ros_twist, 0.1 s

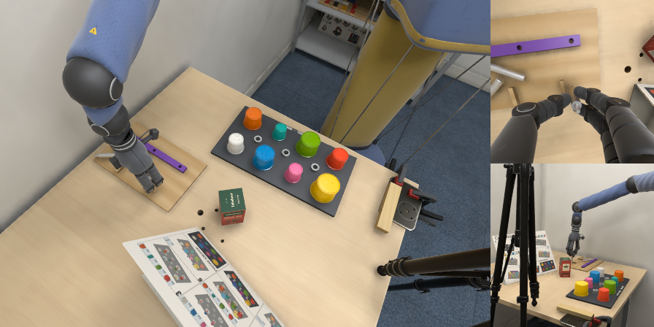R 511 -917 85, 5 6 -100, 66 75 8, 2, tips 0 -13 176, 15 12 178, -15 11 178. Base. Camera 831 -669 783, -49 4 -87, -4 100 7

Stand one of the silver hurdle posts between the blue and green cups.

twist: {linear: {x: 0.001, y: 0.007, z: 0.028}, angular: {x: 0.00, y: 0.00, z: 0.00}}
gripper: {position: 0.001}
thumb: {thumb_x: 0.000, thumb_y: 0.000, thumb_z: 0.000}
index: {index_x: 0.000, index_y: 0.000, index_z: 0.000}
middle: {middle_x: 0.000, middle_y: 0.000, middle_z: 0.000}
cmd_vel: {linear: {x: 0.000, y: 0.000}, angular: {z: 0.00}}
